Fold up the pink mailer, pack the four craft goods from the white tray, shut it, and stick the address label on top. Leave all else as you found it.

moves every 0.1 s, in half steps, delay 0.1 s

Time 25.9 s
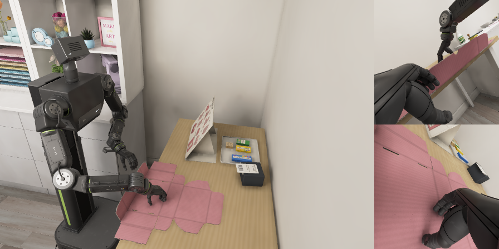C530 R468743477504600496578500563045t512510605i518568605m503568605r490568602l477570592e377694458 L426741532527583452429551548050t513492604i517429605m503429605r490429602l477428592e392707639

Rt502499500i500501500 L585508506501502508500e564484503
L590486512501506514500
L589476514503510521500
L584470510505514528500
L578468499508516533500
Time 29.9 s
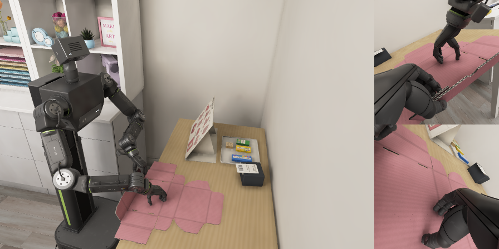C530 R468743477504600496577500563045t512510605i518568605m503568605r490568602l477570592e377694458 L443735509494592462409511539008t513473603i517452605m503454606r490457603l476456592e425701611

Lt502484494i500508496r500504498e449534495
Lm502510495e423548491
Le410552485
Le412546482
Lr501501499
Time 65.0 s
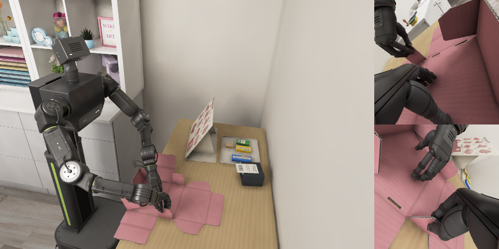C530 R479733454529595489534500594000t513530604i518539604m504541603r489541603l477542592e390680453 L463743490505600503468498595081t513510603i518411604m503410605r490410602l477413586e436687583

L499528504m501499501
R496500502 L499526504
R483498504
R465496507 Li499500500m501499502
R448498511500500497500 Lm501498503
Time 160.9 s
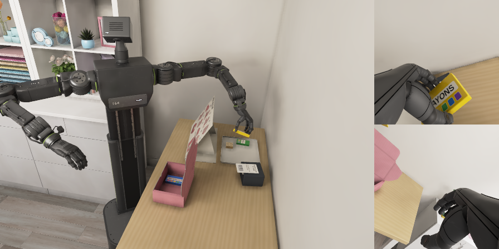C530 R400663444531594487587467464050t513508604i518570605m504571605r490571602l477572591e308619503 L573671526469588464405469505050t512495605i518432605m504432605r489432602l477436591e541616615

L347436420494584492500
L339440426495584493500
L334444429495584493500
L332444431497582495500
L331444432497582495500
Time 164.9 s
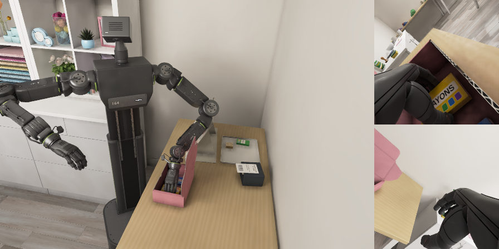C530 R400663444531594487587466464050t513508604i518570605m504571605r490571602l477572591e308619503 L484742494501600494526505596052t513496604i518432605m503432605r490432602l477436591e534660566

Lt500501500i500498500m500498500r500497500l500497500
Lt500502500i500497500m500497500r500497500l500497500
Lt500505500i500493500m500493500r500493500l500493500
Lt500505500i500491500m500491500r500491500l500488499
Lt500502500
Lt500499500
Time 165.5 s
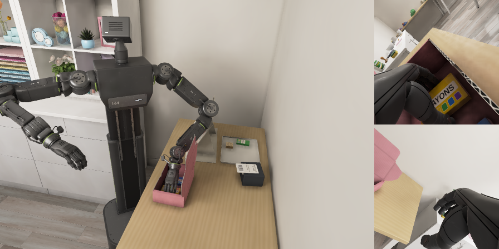C530 R400663444531594487587466464050t513508604i518570605m504571605r490571602l477572591e308619503 L484743494501600494526505596066t513502604i518423605m503423605r490423602l477424591e534660566

Ll500497499
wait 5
L502500504
hold
hold
hold
L502476501e511484494
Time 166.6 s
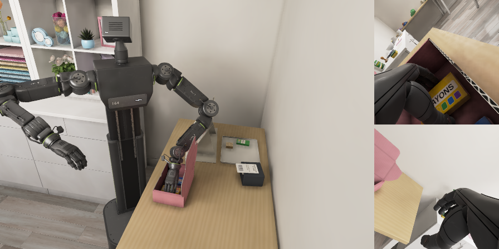C530 R400663444531594487587466464050t513508604i518570605m504571605r490571602l477572591e308619503 L484743494501600494526505596067t513501604i518421605m503421605r490420602l477420590e534660566

L500452500e521470494
L500416500e531452498
L499388502502500501500r500501500e536440502
L493364499501500508500e540428503
L487350494503502518500
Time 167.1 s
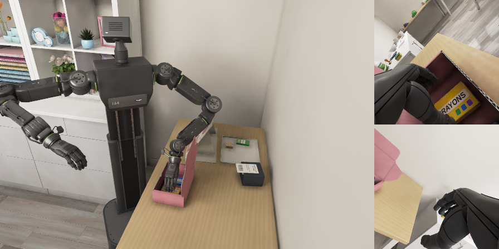C530 R400663444531594487587466464050t513508604i518570605m504571605r490571602l477572591e308619503 L484730494501600494526505597067t513501604i518421605m503421605r490421602l477420590e538654566

L473342485504506532500
L462338477506508548500
L458336472508506558500
L461334471510504559500
L480334477511494552500e518416497
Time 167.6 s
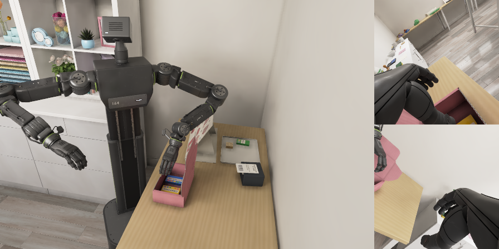C530 R400663444531594487587466464050t513508604i518570605m504571605r490571602l477572591e308619503 L478699490476597498527508596067t513501604i518421605m503421605r490421602l477420590e545639565

L502336486514486542500
L534342498519474524500
L562348509526464510500
L585356521530456497500
L603366528532450491500
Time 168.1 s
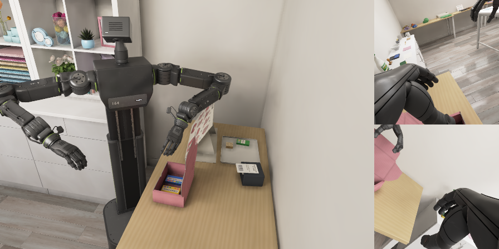C530 R400663444531594487587466464050t513508604i518570605m504571605r490571602l477572591e308619503 L481668488457590504512501599067t513501604i518421605m503421605r490421602l477420590e549623569

L616388535530444489500
L626414541528438492500
L638446549522434496500
L648476555517430499500
L659506562514426502500
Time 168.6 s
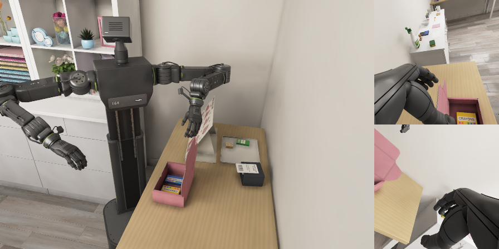C530 R400663444531594487587466464050t513508604i518570605m504571605r490571602l477572591e308619503 L505650495459591504472483595067t513501604i518421605m503421605r490421602l477420590e550614582

L663528565509422505500
L666544571506420505500
L668552572505418507500
L669556574505418507500
L668556575505416507500
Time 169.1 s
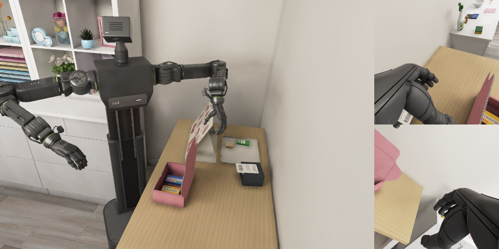C530 R400663444531594487587466464050t513508604i518570605m504571605r490571602l477572591e308619503 L536655507456589487430476567067t513501604i518421605m503421605r490421602l477420590e546615603

Re501500498 L664558577506418505500e479508551
L657560581506418505500
L645564592506420505500
L632568604506422505500
L613572620507424504500
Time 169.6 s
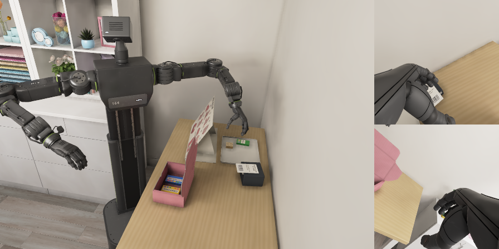C530 R400663444531594487587466464050t513508604i518570605m504571605r490571602l477572591e308619503 L567666521464587468407469521067t513501604i518421605m503421605r490421602l477420590e542616614

L597574632509426505500
L581578645510428504500
Re501502498 L568582653510428504500e471500546
L560584659512430505500e473500543
L558584659510432506500e478500534
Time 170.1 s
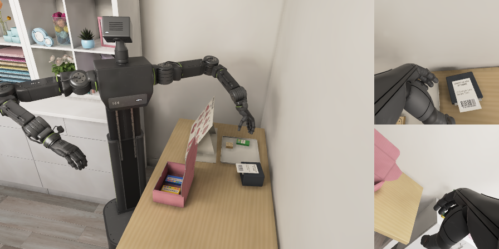C530 R400663444531594487587466464050t513508604i518570605m504571605r490571602l477572591e308619503 L585682547479588458410465473067t513501604i518421605m503421605r490421602l477420590e537616623

L555582659510432506500e485498524
L553582658512432505500e492500515
L550584658514432505500e502502501
L546586657520434504500e512506486
Re500502500 L537590652531436504500e525510466
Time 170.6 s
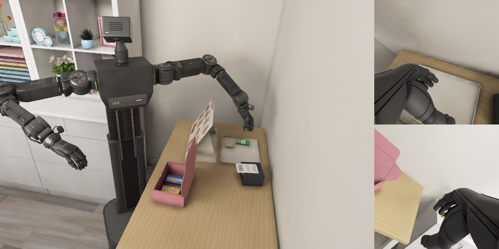C530 R400663444531594487587466464050t513508604i518570605m504571605r490571602l477572591e308619502 L596698577494590458434465434067t513501604i518421605m503421605r490421602l477420590e534616627

L527592648546438503500
L519596639554444502500
L514596627557450502500
L509596593547464501500
L505588558533476499500
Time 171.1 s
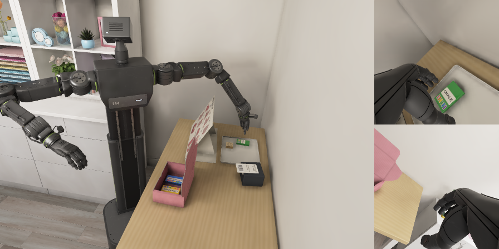C530 R400663444531594487587466464050t513508604i518570605m504571605r490571602l477572591e308619503 L601718606503599485466487407067t513501604i518421605m503421605r490421602l477420590e541619616

L502564528
hold
hold
hold
hold
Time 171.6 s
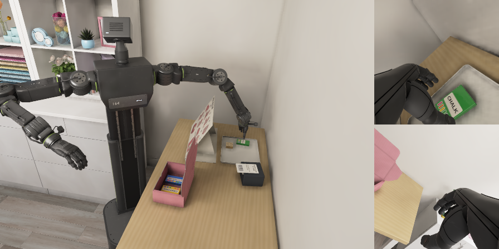C530 R400663444531594487587467464050t513508604i518570605m504571605r490571602l477572591e308619503 L602728611504600496473497404067t513501604i518421605m503421605r490421602l477420590e546626601

hold
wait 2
L497500500
hold
L496500499
hold
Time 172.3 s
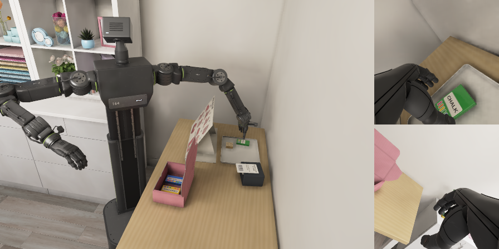C530 R400663444531594487587467464050t513508604i518570605m504571605r490571602l477572591e308619503 L602728611504600496473498404067t513501604i518421605m503421605r490421602l477420590e546626601

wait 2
L499498502
hold
L502510501t500497500i500501500m500501500r500502500l500502501
L503534503t500492501i500504501m500502500
L506554502t500498500i500501500m500501500e500554455
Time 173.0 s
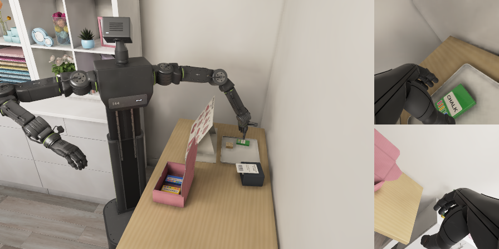C530 R400663444531594487587467464050t513508604i518570605m504571605r490571602l477572591e308619503 L602729611504600496473498404067t513500604i518421605m503421605r490422602l477420590e546626600

L503560503t500493500i500504500m500502500e496564459
L500556503t500502500i500500499e492566472
L499550504
L499538504
L497524503
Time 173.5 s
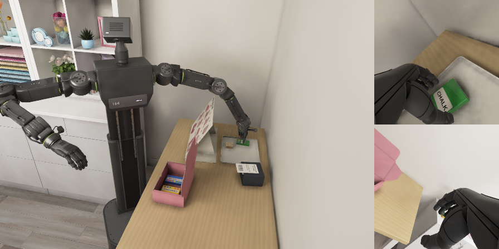C530 R400663444531594487587467464050t513508604i518570605m504571605r490571602l477572591e308619503 L603739611504600496473498404060t513496605i518424605m503423605r490423602l477422590e546637593

hold
hold
Lt500497500i500507501m500505500r500505500l500504501
hold
Li500506500m500505500r500505500l500504501
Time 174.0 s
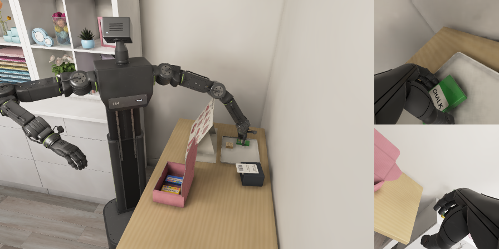C530 R400663444531594487587467464050t513508604i518570605m504571605r490571602l477572591e308619503 L603742611504600496473498404060t513497605i518424605m503424605r490424602l477422591e545641592

Lt500497500i500504500m500505500r500505500l499506500
Lt500497500i500504500m500505500r500505500
Lt500497500i500505500m500505500r500505500l500505500
Lt500497500i500505500m500505500r500505500l500505500
Lt500502500i500501500m500505500r500505500l500506500
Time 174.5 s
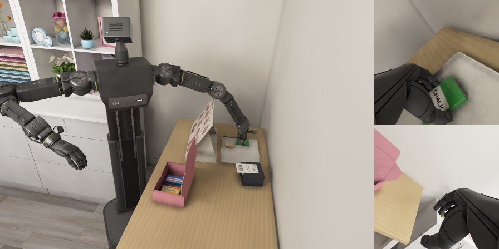C530 R400663444531594487587467464050t513508604i518570605m504571605r490571602l477572591e308619503 L603742611504600496473498404048t513493605i518433606m503432605r490432602l477431592e545641592

Lt500498500i500501500m500500499r500505500
Lt500490499i500504499m500500499r500501500
Lt500483499i499507499m500501500r500501500
Li499508499m500503500r500503499
Lt500485498i500510498m500506499l500502500
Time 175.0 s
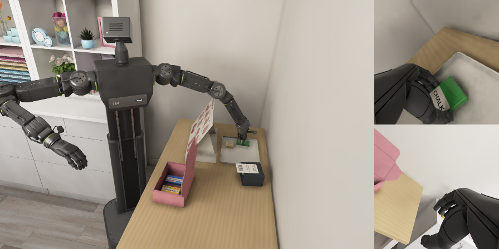C530 R400663444531594487587467464050t513508604i518570605m504571605r490571602l477572591e308619503 L603742611504600496473498404046t513493605i518434605m503434605r489434602l477437592e545641592

hold
hold
L499466502t500484498i500509499
L498432499i499508499
L498396493494502500500
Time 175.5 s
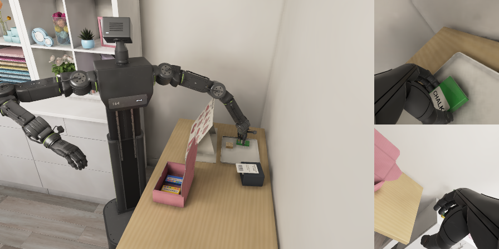C530 R400663444531594487587467464050t513508604i518570605m504571605r490571602l477572591e308619503 L603742611504600497473498404045t513493604i518436605m503435605r489436602l477439592e545640592

L496376480487508499500
L494368449472522499500
L490370417457536497500
L487374388450546496500
L480380371449554495500
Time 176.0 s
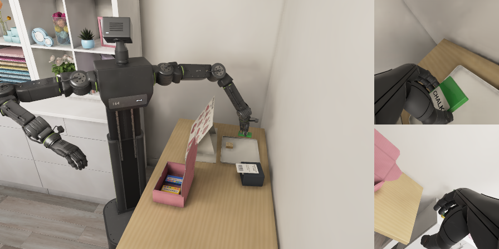C530 R400663444531594487587467464050t513508604i518570605m504571605r490571602l477572591e308619503 L602720605503599485465487407045t513493604i517435605m503435605r489436602l477439592e543620611

L471388360456560496500
L463396354464564495500
L453402350476566495500
L446408346484568494500e490496515
L441412345487568494500
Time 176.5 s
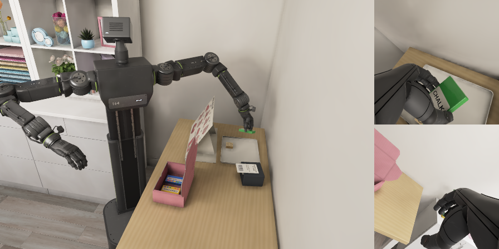C530 R400663444531594487587467464050t513508604i518570605m504571605r490571602l477572591e308619503 L597698577495591459433466434045t513493604i517435605m503435605r489436602l477439592e536611624

L441412342490570494500
L438414343490570494500
L437414344490570494500t499484499i500509499
L430416352490570494500
L422420358490570494500
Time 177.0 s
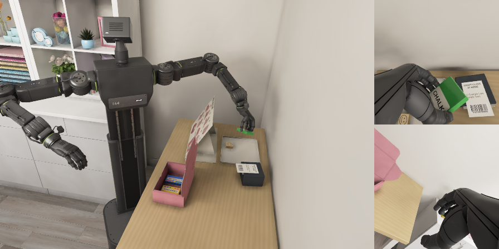C530 R400663444531594487587467464050t513508604i518570605m504571605r490571602l477572591e308619503 L585681546479589459410467473045t513493604i517435605m503435605r489436602l477439592e537612622

L406424370490572494500
L393428383492574493500
L376432399492576493500
L359436412495578493500
L346440421495580493500
